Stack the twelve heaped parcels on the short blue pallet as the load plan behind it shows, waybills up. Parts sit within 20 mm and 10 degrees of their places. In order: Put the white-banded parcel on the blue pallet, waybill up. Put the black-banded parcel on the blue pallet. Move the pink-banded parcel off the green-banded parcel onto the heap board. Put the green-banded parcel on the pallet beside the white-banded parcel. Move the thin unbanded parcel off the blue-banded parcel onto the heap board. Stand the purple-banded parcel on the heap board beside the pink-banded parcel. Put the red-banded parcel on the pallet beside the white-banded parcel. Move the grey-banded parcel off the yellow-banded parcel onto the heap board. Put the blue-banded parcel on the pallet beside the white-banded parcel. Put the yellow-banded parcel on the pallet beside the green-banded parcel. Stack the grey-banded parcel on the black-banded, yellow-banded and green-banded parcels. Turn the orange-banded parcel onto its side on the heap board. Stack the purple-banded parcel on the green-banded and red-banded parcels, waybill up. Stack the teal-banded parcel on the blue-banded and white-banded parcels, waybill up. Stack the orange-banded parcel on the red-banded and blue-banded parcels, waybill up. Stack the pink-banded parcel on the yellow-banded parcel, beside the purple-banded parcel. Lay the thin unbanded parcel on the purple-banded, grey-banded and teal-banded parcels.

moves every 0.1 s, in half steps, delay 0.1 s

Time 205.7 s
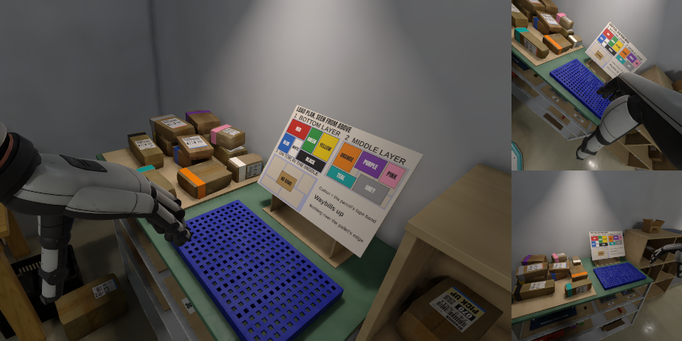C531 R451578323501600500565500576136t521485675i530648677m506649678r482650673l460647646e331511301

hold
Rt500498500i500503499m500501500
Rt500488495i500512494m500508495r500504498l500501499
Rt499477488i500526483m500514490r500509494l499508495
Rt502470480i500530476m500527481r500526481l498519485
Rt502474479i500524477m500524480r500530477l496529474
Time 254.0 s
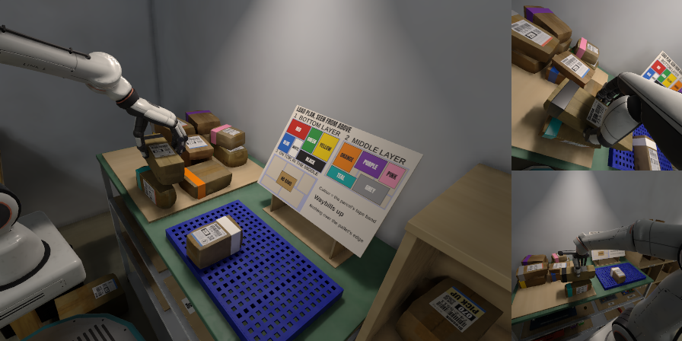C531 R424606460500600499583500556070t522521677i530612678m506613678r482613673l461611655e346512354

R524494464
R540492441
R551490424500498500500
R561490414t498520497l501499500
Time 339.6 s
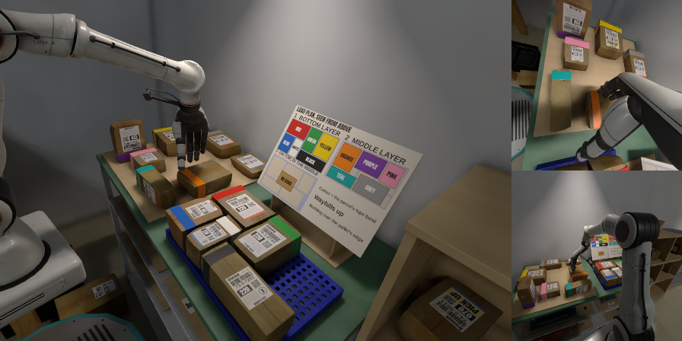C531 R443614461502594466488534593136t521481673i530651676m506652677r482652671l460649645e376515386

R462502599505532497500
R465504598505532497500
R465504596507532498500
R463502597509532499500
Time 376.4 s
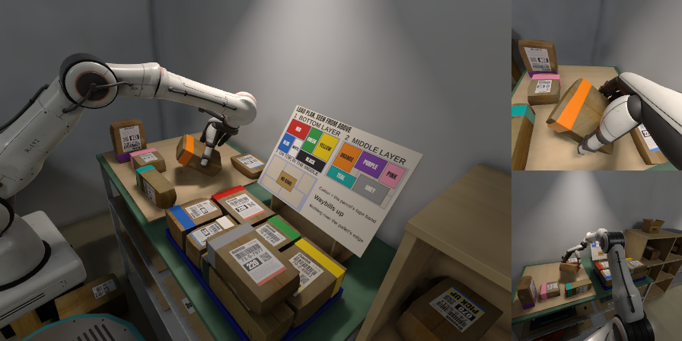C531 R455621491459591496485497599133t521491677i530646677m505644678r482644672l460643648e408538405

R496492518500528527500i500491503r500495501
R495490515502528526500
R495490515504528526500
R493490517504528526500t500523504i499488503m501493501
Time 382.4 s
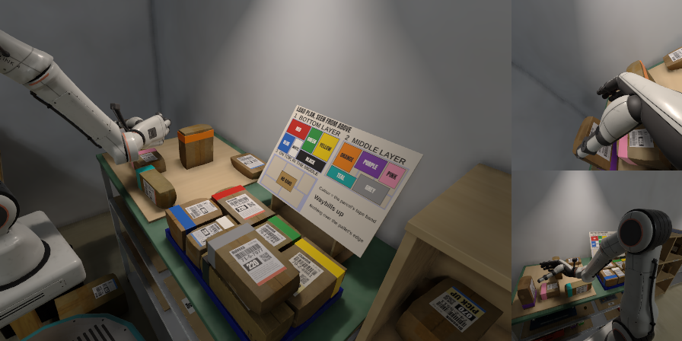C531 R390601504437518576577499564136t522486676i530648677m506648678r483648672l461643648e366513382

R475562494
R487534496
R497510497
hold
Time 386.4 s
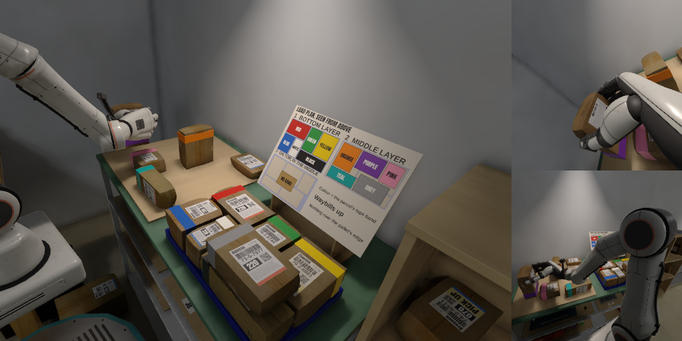C531 R380595511437523574576500565114t521502677i529640679m506636678r482637673l461637651e362512381

R578468432480500483500
R584474428479500481500
R585476430479500481500
R582478432478500483500
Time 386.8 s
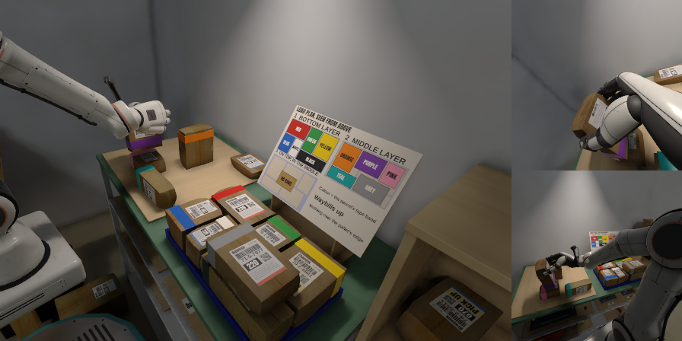C531 R397589496441542569576500565114t521502677i529640679m506636678r482637673l461637651e353511366

R582478432476498482500
R583482430477498480500
R583486430479498481500
R583490430479498481500t503520501r500497500
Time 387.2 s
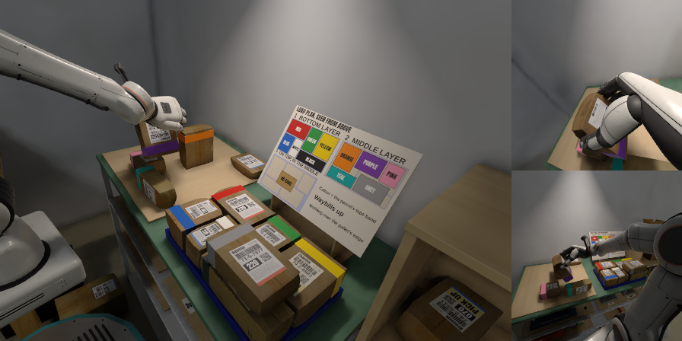C531 R416586481448560561576500564114t521502677i529640679m506636678r482637673l461637651e348511363

R582492432476498482500
R584494432476498482500
R582494434476498482500
R582494432477498480500t500520501
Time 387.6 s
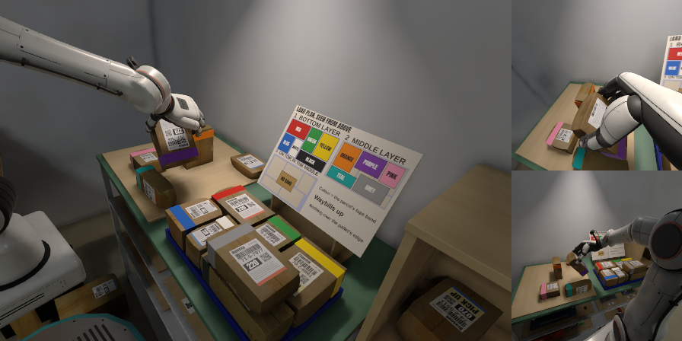C531 R434586465457575550576501565114t523502677i529640679m506636678r482636673l461637651e350511365

R581494431477498480500
R581494431477498480500
R582494432476500482500
R582494434476500482500
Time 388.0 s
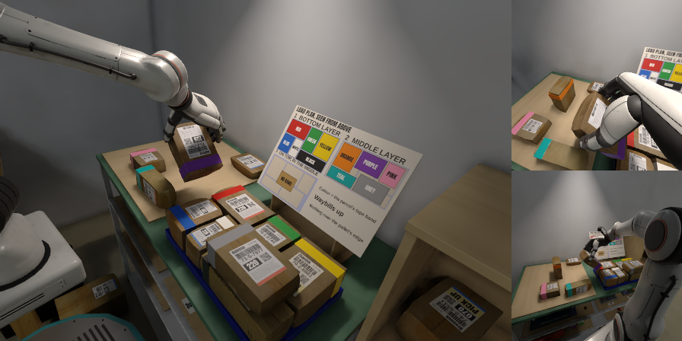C531 R453585450468588536576501565114t523502677i529640679m506636678r482636673l461637651e354511368

R582496434477498480500
R580496433477498480500
R580496433476500482500t499520501
R580496433476500482500
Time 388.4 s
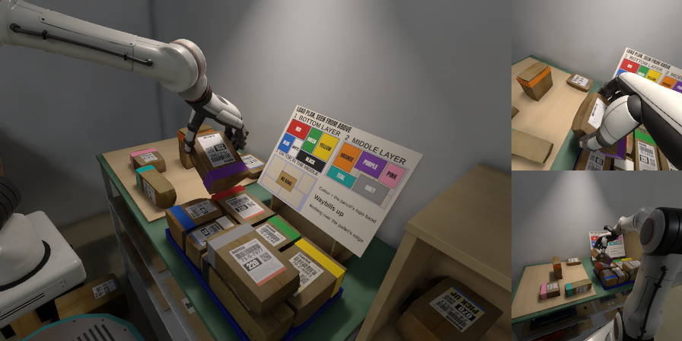C531 R471584434481596521577502564114t523502677i529640679m506636678r482636673l461637651e361511370

R580498433477498480500
R579504435477498480500
R577512434477498480500
R577524436477500480500
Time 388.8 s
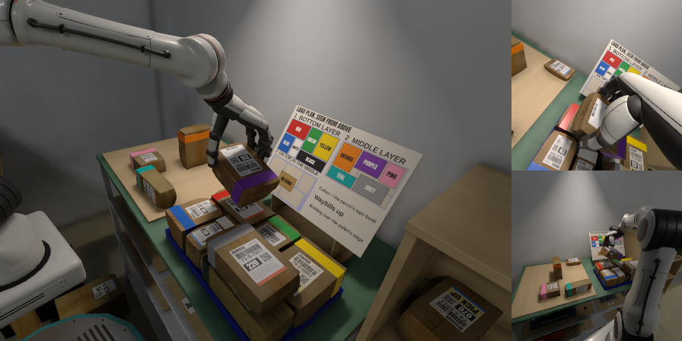C531 R490585419494600504577502564114t522502678i529640679m506636678r482636673l461637651e369512371

R574532439476500482500
R562534448480500483500
R549528459485498487500
R526516477490498491500
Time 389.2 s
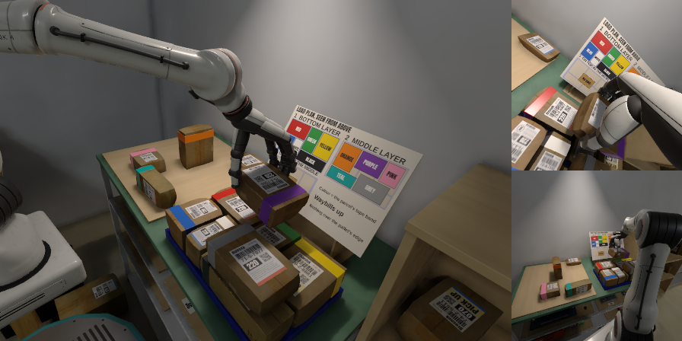C531 R505591405505599490577502563114t522502678i529640679m506636678r482636673l461637651e377514372

hold
Rt498520501
hold
hold
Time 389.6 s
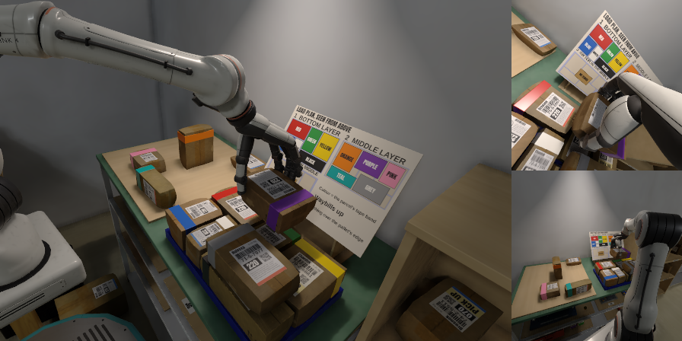C531 R508592404508599487577502564114t522502678i529640679m506636678r482636673l461637651e379514372

hold
hold
R497498501
R496498501
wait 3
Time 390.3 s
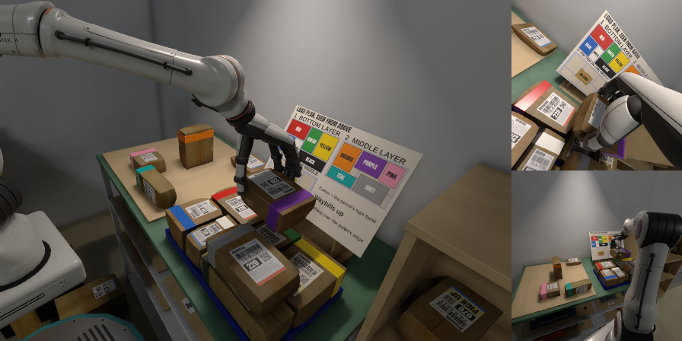C531 R507593404508599487577502564115t521502678i529640679m506636678r482636673l461637651e379514372

R498504499494500494500
R496516499487500489500
R494542500487500489500
R494564500490500491500
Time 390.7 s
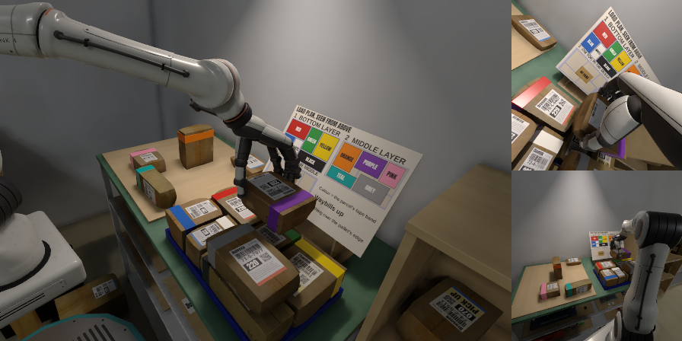C531 R508596403512598482577502564115t521502678i529640679m506636678r482636673l461637651e377514372

R496578499t500520501i500492502
R498574499
R499556497
R498532499t500515501i500493502m500495501
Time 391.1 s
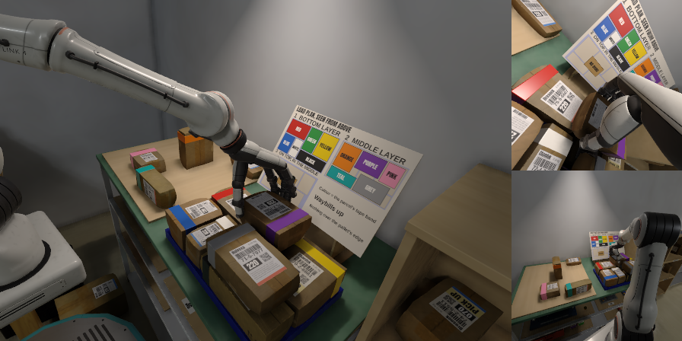C531 R507612403515597479577502564115t521502678i529641679m506636678r482636673l461637651e379514373

R496514499t500505500i500498500m500498500r500499500
Rt500499500i501499500m500501500r500501500
Ri501498501m500502500r500502500l500501500
Rt500501501i501499500m500503500r500503500l500503499
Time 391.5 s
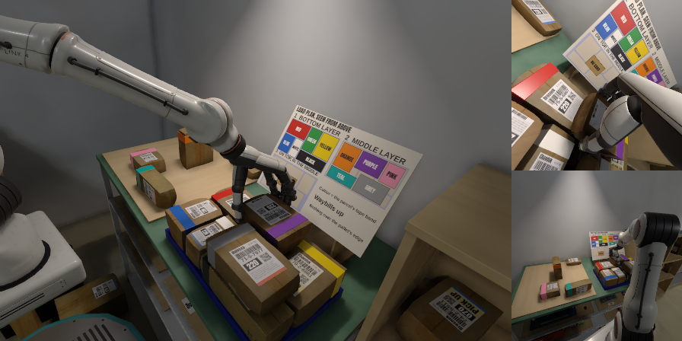C531 R508613404516597480577500564121t521497677i529643679m506636678r482636673l461637651e380514373

Rt501501501i501501500m500503500r500503500l500503499
Rt501497501i501504499m500506500r500506500l500503498
Rt501494500i501506498m500506500r500506500
R496504499t501493499i501506498l500504498
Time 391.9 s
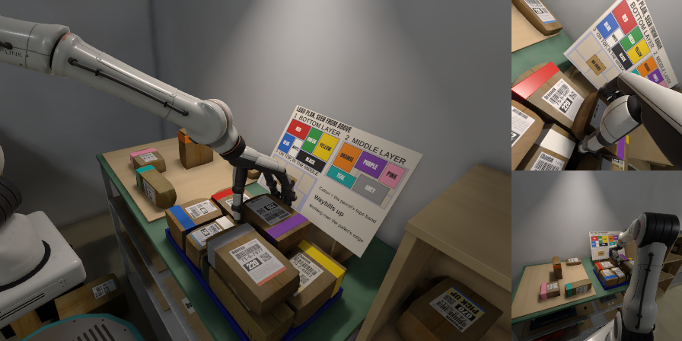C531 R508614403516597479577501564129t521493677i529646678m506642678r482642673l461639650e380514373

Rt501496499i501505498l499507496
Rt501502501i500498501m500499500r500496500l499502499
R498500499t500507502i500494502m500498500
Rt500507502
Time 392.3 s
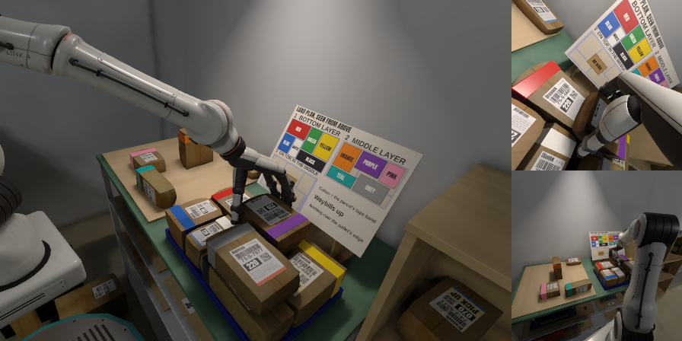C531 R507615403515597479577502564135t521489677i530648677m506644678r482642673l461639650e380514373

Rt500506501m500498500
Ri500496501r500499500
hold
Rt500504501i500496501m500499500r500498500l499502499
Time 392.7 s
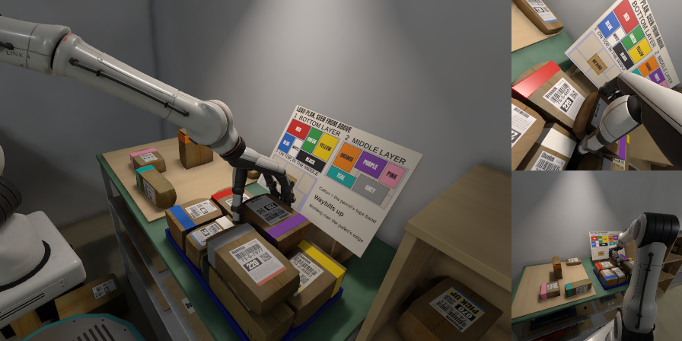C531 R507615403515597479577502564129t521493677i530645678m506642678r482640673l461637651e380514373

R498494499t500501500r500498500l499501500
R498470499i500499501
R497442501t500499500
R487426507499498497500t500497500m500503500r500507500l500506497
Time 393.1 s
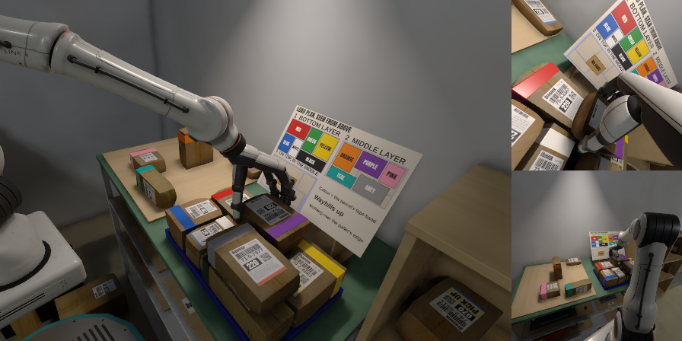C531 R507611403515597479577502564126t521494677i530644678m506641678r482638673l460638651e380514373

R472432514497498497500t500495499i500501500
R446462531495500496500r500505500
R420492548492500493500t500500499m500497499r500496500l500498501
R403514555490498493500t500507500i500495500m500491500r500490500l500493504
